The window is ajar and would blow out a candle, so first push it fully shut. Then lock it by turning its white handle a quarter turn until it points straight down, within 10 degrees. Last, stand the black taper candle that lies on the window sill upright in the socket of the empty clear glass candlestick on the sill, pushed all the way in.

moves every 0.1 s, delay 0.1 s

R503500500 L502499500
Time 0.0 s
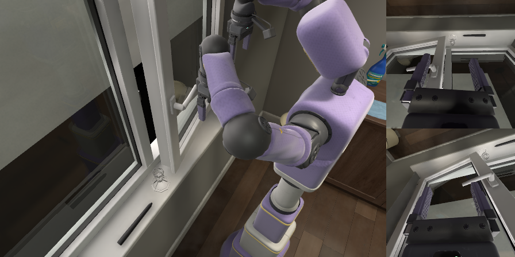C549 R536617432500600500434500425068e590585441 L513627377500600500434500425068e526589323

L502500500501499500500
L501502500502499501500
L499504500504497501500
L498506500507495501500
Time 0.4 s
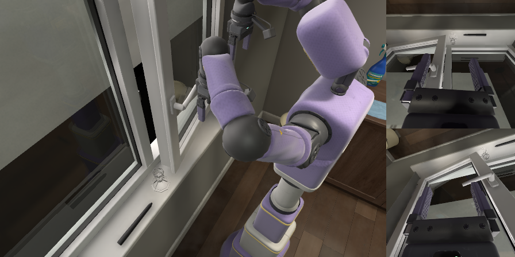C549 R536617432500600500434500425068e590585441 L512628377499600504436502423068e526590322

L496509500510494501500
L494512500512492501497
L492513501513491502500
L492514502515490502500
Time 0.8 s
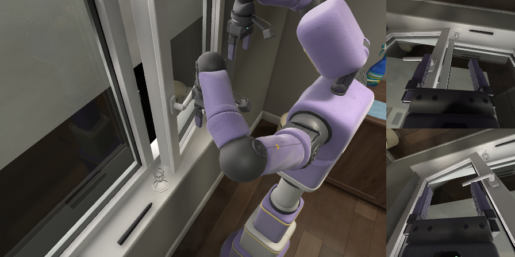C549 R536617432500600500434500425068e590585441 L508633377496598521445515418065e524599314

L492514503515490501500
L492513503515490501497
L492513503515490501500
L493513504515490500500
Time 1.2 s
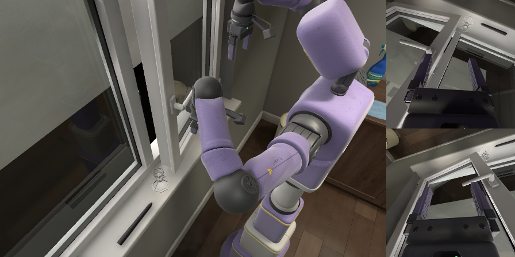C549 R536617432500600500434500425068e590586441 L503641379489589545460537416062e522615307

L493513505516490500500
L492513505516490499497
L493513506515490498500
L494512507515490498500
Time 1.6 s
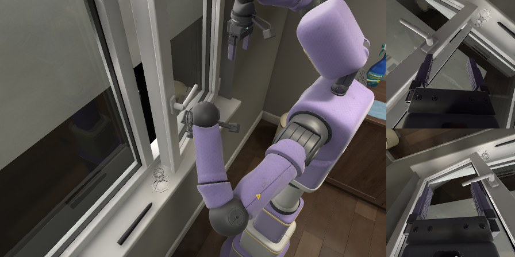C549 R536617432500600500434500425068e590586441 L498647382482576563474558423059e521639307

L494511509515490498500
L495511510515491497497e511527502
L496510513515491495500e510522503
L497509516514491494500
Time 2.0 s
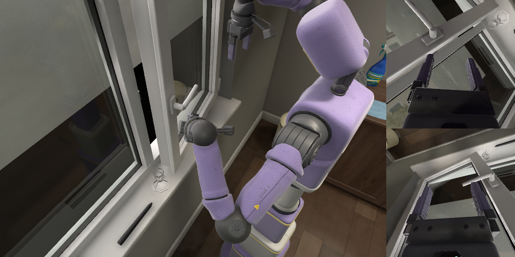C549 R537617432500600500434500425068e591586441 L496651386477562575486574434056e526654309

L499509520514491494500
L500508524513490493497
L503506529511490491500
L507505534510490490500
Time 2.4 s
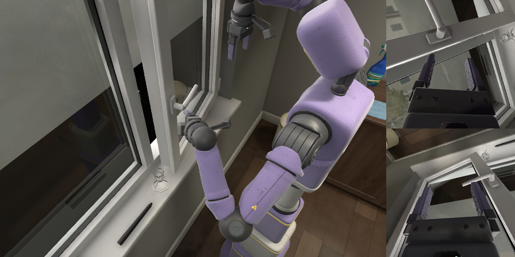C549 R536617432500600500434500425068e590585441 L495656399471549582507587451053e527660314

L510504538509488491500e492521536
L512502541507487493497e494525548
L515502542506486495500
L516502541505485498500
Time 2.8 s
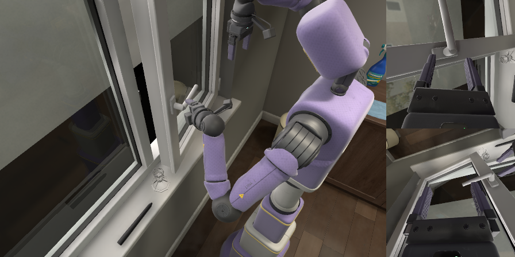C549 R536617432500600500434500425068e591585441 L498657415460544581524590463050e525671333

L515502536504484502500
L514503530504484504497
L513504524505484506500
L511505519505484508500
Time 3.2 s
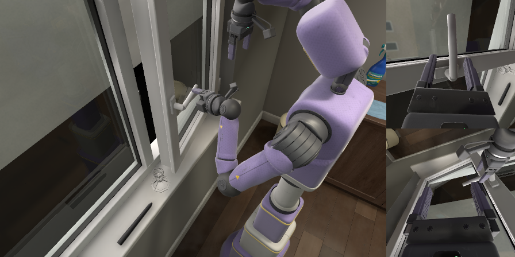C549 R537617432500600500434500425068e590585441 L504659431437534569526594478047e532678353

L509505515505485510500e520508521
L507505512506486510500e518506516
L505505510507487510500e517505514
L502504509506488510500
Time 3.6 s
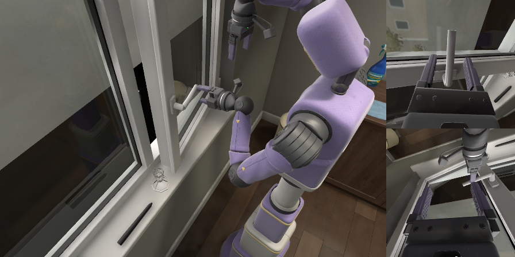C549 R537617432500600500434500425068e590585441 L506662437419518556515598491047e542682361

L497503509505491508500
L492503509504493506500
L487503509503495505500
L484502509
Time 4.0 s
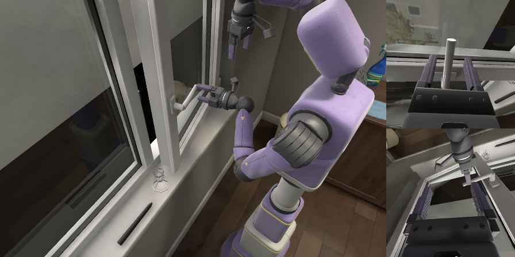C549 R537617433500600500434500425068e590585441 L502664442413507549507600497047e544681366

L483501508500499501500
L485500507
L490500505
L494500502
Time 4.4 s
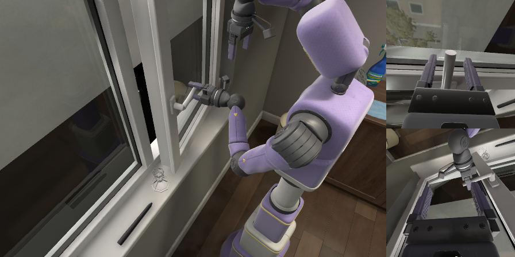C549 R537617433500600500434500425068e590585441 L495664445413507548506600497047e542679369

L497499500
hold
hold
L501499499501500500460
L501499499501500500460
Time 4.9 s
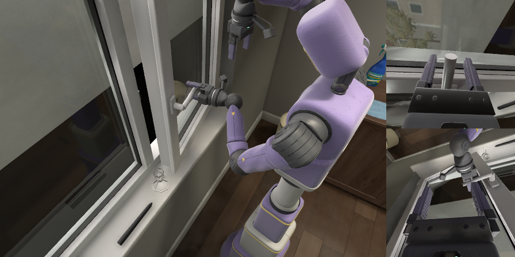C549 R537617432500600500434500425068e590585441 L495664445413507548506600497047e541679369

L501500499500500500460
L502500499500500500461
L502499498
hold
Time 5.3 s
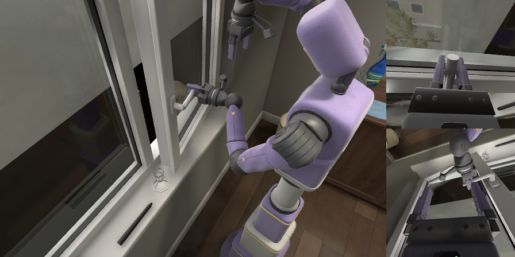C549 R537617432500600500434500425068e590585441 L495663445413506548506600498018e541679369

hold
hold
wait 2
L497502500499502500500
L492502503499503500500
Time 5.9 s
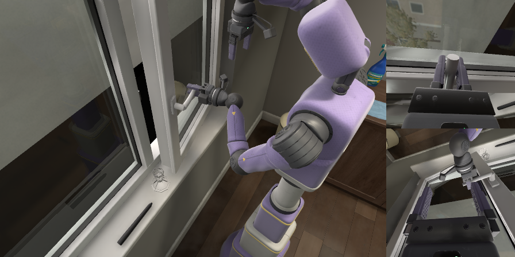C549 R537617432500600500434500425068e590586441 L495663445413506548506600498018e541679369

L484502506499504500500e486493500
L478502509500506500500e482490500
L475502511500507500500
L475502512500506500500
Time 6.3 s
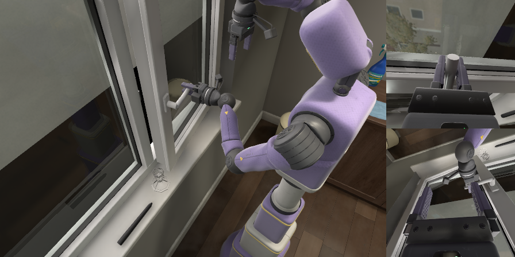C549 R537617432500600500434500425068e590586441 L484663450418506557506600497018e534674370

L480502510499505500500
L485502507499504500500
L491502504500503500500
L495502502
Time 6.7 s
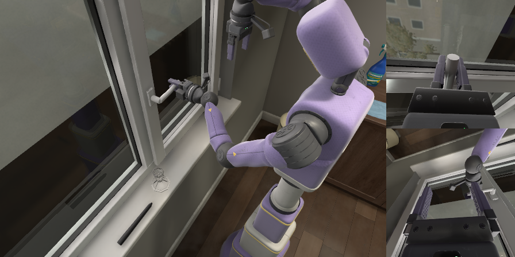C549 R536617433500600500434500425068e590585441 L476663454422506562505600497018e529670372

L495502503
L493502504e502498506
L493502504499501499500e503501503
Le501500501
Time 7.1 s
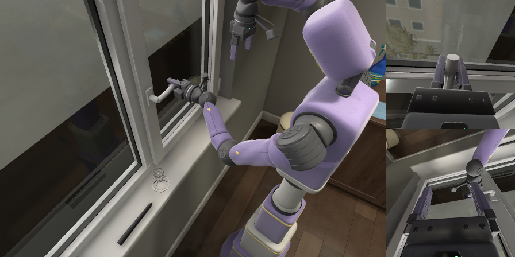C549 R538617432499600500434500425068e590586441 L476663454422506563505600496018e530670373

hold
L493502504500500500500
hold
hold
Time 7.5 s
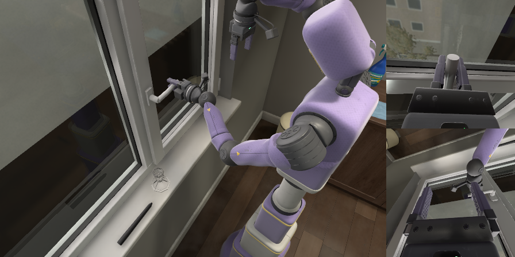C549 R538617432499600500434500425068e589586441 L476663454422506563505600496018e530670374

L494504503498500501500
L494506503496500502500
L495510502492500505500
L495516501487500507500
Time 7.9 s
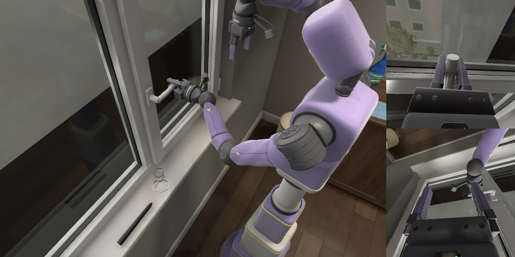C549 R538617432500600500434500425068e589586441 L476663454422506563504600495018e530670373

L495522500483500509500
L495524498482499511500
L494525496481499511500
L493526495481499511500e495498495
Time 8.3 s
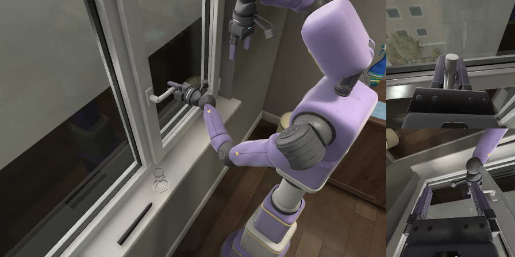C549 R537617432500600500434500425068e590586441 L475670453421508561488595472018e530671372

L492525493481499510500
L491525491481499510500
L489524489481499511500
L488523488482499510500
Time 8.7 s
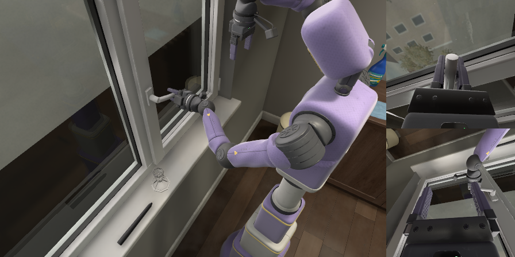C549 R538617432499600500434500425068e590586441 L474676451420510559476585452018e528670370

L487522486482499510500
L486521484481499511500
L485519483481499511500
L485518482482499510500
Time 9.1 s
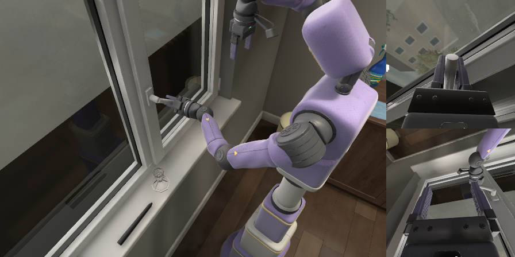C549 R538617433499600500434500425068e589586440 L471682447418512556464566434018e526670367

L483516480482499511500
L482514478482499511500
L481512477482498511500
L481510476482498511500
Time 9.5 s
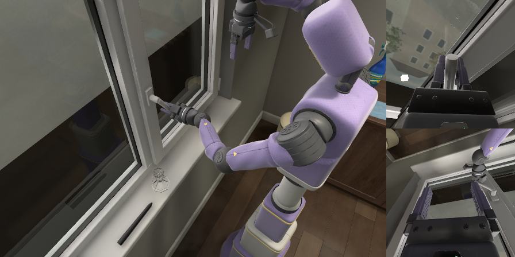C549 R538617433500600500434500425068e588586440 L468686442417512554455542421018e524670363

L480507474482498511500e492494493
L480505474482498511500
L481502476484498510500
L482500478487498509500
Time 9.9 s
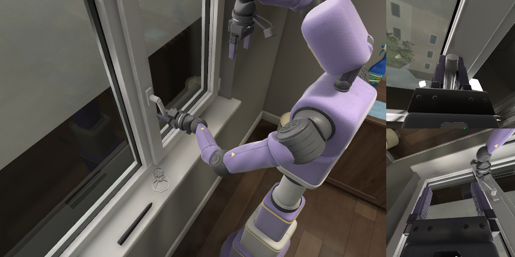C549 R537618433500600500434500425068e588586439 L464689436415512551451515414018e521668358

L484499481491498507500
L486498484494498505500
L489498488
L490498489
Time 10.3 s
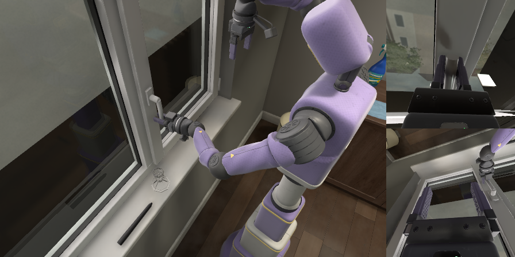C549 R537617433500600500434500425068e588585439 L462689433414512550450502413018e521668356

hold
hold
L496498495500499501500
L501499499500500500518
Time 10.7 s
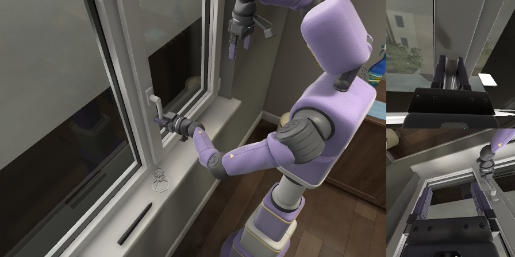C549 R537617433500600500434500425068e588585439 L462689433414512549450502413018e521668356

L502499499
hold
L505498503
L508498504
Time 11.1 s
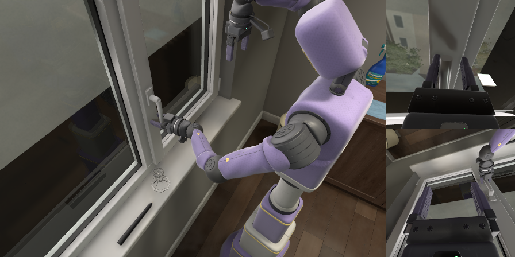C549 R535617431500600500434500425068e591585441 L461690432414512549450502413036e521668357

L511498500
L513498494
L516498485501499499500
L520498478501499497500
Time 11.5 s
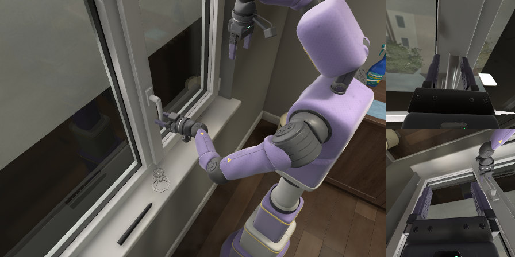C549 R537617433500600500434500425068e591585441 L467689430414512549451502413036e522670353

L518498471502497495500e498500475
L514497468504495492500
L508495468505493488500
L501494468505491486500
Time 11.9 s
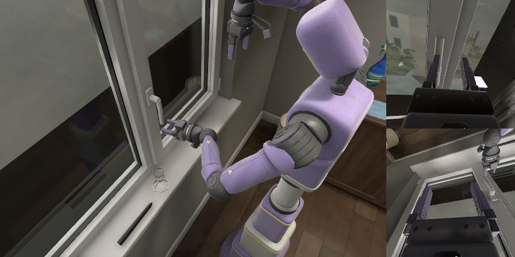C549 R536617432500600500434500425068e590585441 L472688417413521544458513410036e521669340

L496495469504489487500
L494495470503488487500
L492494471503487487500
L491494472503486487500
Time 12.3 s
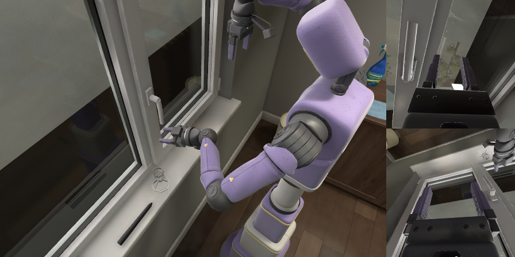C549 R536617432500600500434500425068e590585441 L469686403412537531478525406036e520666333

L490494473503485488500e493490496
L489494475502485489500
L488494476502485489500
L489494477502485489500
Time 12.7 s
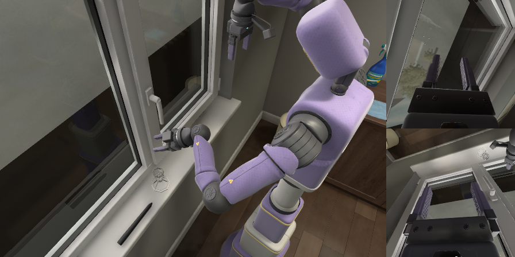C549 R536617432500600500434500425068e590585441 L463684390416554511508531405036e518662331

L489493478502485489500
L488494478502485490500
L487494479502485490500
L487493480502484490500
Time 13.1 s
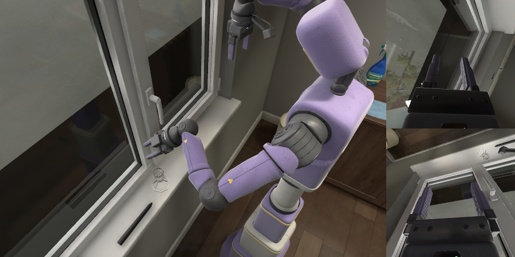C549 R536617432500600500434500425068e591585441 L456681381426567494535530411036e515659332

L487493480502484491500
L487493480502484491500
L488493481502484491500
L488494482502485492500
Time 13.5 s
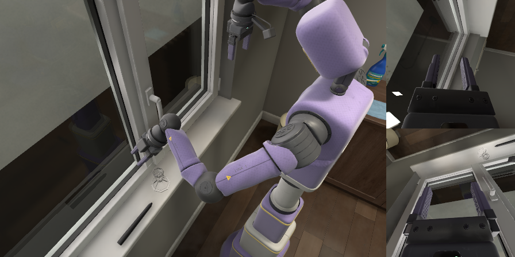C549 R536617432500600500434500425068e591585441 L451679373438576481557527422036e512656337

L487493482502484492500
L486493483502484492500
L488493485502486493500
L491494487502487494500
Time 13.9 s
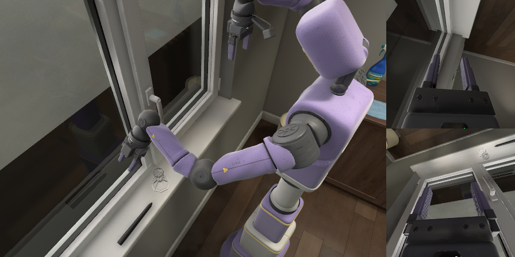C549 R536617432500600500434500425068e591585441 L443677365456585471578520441036e509651345

L494495491501491496500
L498496494500495498500
L501498497500497500500
hold
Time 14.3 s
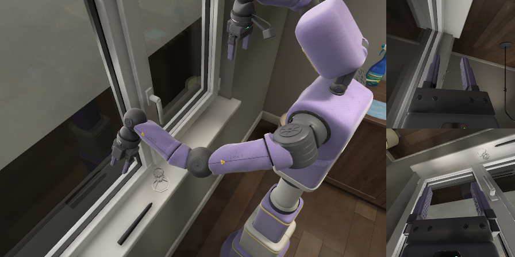C549 R536617432500600500434500425068e591585441 L441676363461587469583518447036e507646349

hold
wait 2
L504499499
L506498499
L507498499
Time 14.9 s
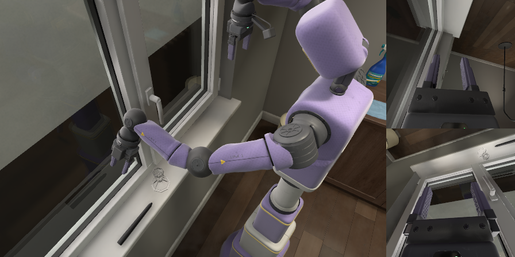C549 R536617432500600500434500425068e591585441 L441676363461587469583518447036e507647348

hold
hold
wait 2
R503502500 L503501500
R503505500e493512503 L503504500e499503504
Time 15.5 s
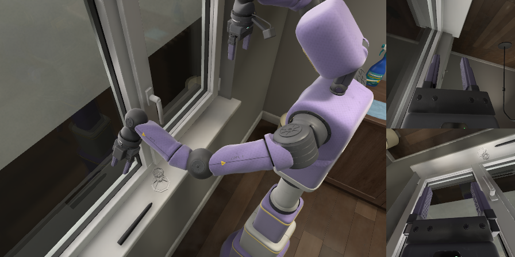C549 R536617432500600500434500425068e591585441 L442676363461587469583518447036e508647348

R503509500e492520504 L504507499e499508505
R503512500e492522503 L503511499e500513506
R503515500e493523503 L503514500e500515507
R503518499e493526503 L504517500e500518506
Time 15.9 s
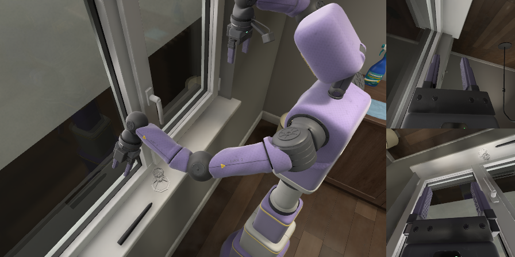C549 R536622432500600500434500425068e589594444 L442681363461587469583518447036e508653349

R503521500e493527503 L504520499e500520506
R503524500e494528504 L503523499e501521506
R503524499e494528503 L503523500e500520506
R503522500e494527501 L504521500e500520506
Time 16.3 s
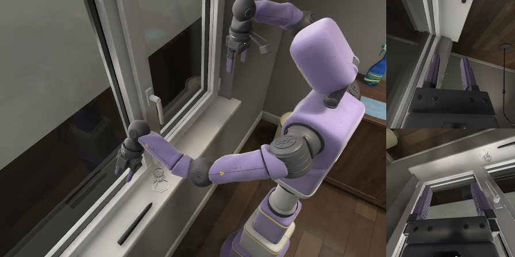C549 R536632432500600500434500425068e588606446 L442691363461587469583518447036e508664349

R503520500e494526501 L504520500e500520505
R502520500e494525500 L503519499e500519505
R502520499e495524500 L503518499e499518505
R503520499e495524500 L504519500e500518505
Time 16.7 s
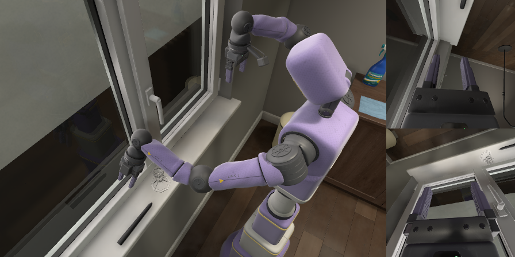C549 R536642432500600500434500425068e587617447 L442700363461587469583518447036e508673350

R503519500e495524500 L503518500e500518506
R503519500e495524500 L503519499e499519506
R503519500e495524500 L503518500e499518505
R503520500e495524500 L503519500e499519505
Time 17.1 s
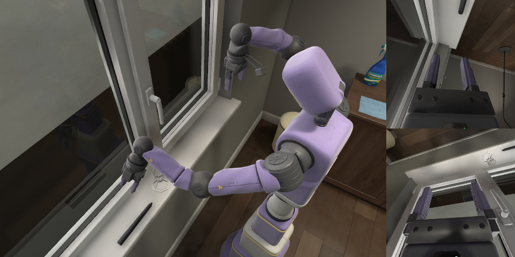C549 R536652432500600500434500425068e586627447 L442710363461587469583518447036e508683350

R503520500e495524500 L504519499e499519505
R502519500e495523500 L504518499e499518504
R502518500e495522500 L503517500e499517505
R503519499e496522500 L503518500e499517505
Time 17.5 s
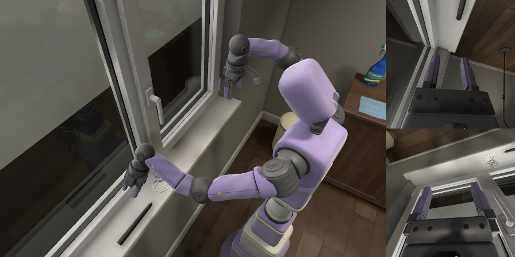C549 R536661432500600500434500425068e585637448 L442719363461587469583518447036e508692350

R503519500e496522500 L503518500e499518505
R503519500e496522499 L503517499e499518504
R502520500e495524500 L503519499e499519504
R502520500e495523500 L503519499e499519505
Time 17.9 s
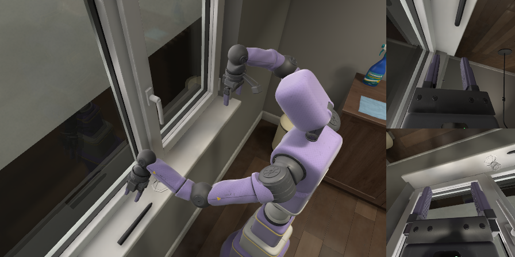C549 R536668432500600500434500425068e585647449 L442727363461587469583518447036e508702351

R503519500e497521500 L503518500e499518505
R503518499e497520499 L503518500e499518504
R503518499e496521499 L503517500e499518504
R502519500e497521500 L503519499e499519505
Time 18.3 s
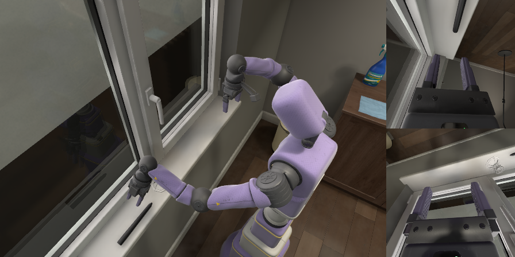C549 R536677432500600500434500425068e584656449 L442735363461587469583518447036e508711351

R502519500e497520500 L503518500e499518505
R503518500e497520499 L503517500e499517504
R503518500e497520499 L503517500e499518504
R502519500e497521500 L503518499e499519504
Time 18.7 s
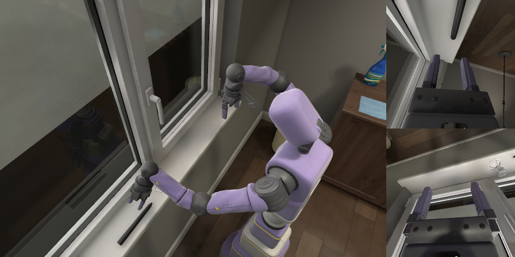C549 R536686432500600500434500425068e584664449 L442744363461587469583518447036e508720351

R502519500e497520500 L503519499e499518504
R503517500e497519499 L502517500e498517504
R503519500e497521500 L502518500e498519505
R502520499e497522500 L503519500e499520505
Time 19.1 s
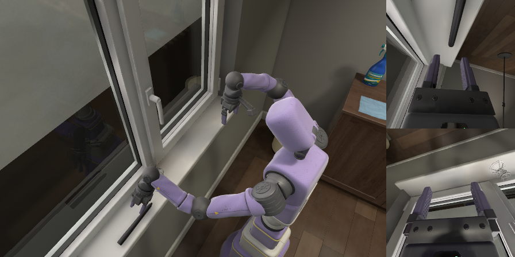C549 R536694432500600500434500425068e584673450 L442752363461587469583518447036e508730352

R502520500e497521500 L503519500e499520504
R502520500e497521500 L503519499e499520504
R503519500e497521501 L503518499e499520505
R503518499e497520500 L502516500e499518505
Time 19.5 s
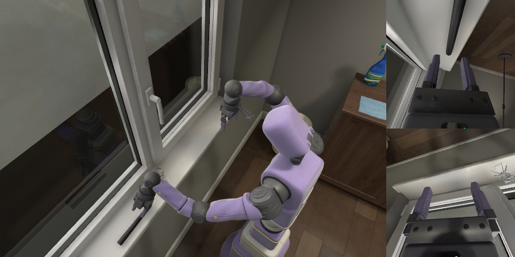C549 R536703432500600500434500425068e584682451 L442762363461587469583518447036e508740352

R502516500e497519499 L502515500e498518505
R502512500e496517498 L503512500e498517505
R503509499e497513498 L503508500e498512505
R503506499e498508499 L502505499e499506505
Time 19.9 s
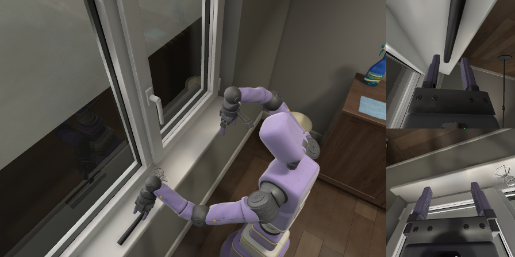C549 R536710432500600500434500425068e583689450 L442768363461587469583518447036e508748353

Le500501505
R502501500 L503500500
hold
hold
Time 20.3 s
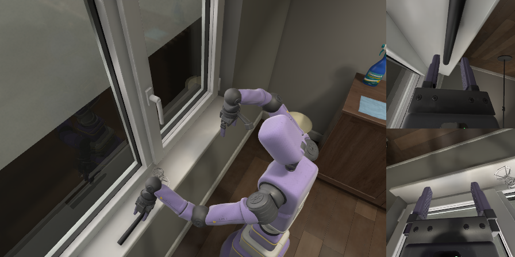C549 R536711432500600500434500425068e583689450 L442769363461587469583518447036e508748354

hold
L500500498502501498500
L498502496504501497500
L495505493506501495500
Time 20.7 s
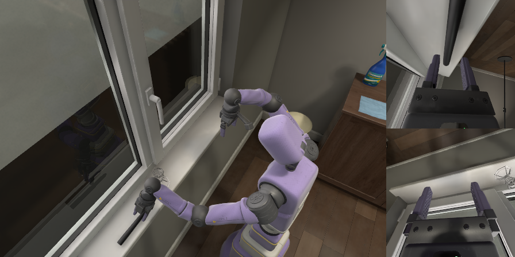C549 R536711432500600500434500425068e583689450 L440770361464589473583518447036e507747354

L492508491507502493500
L492512492507502494500
L493515493505501496500
L496514495502501498500
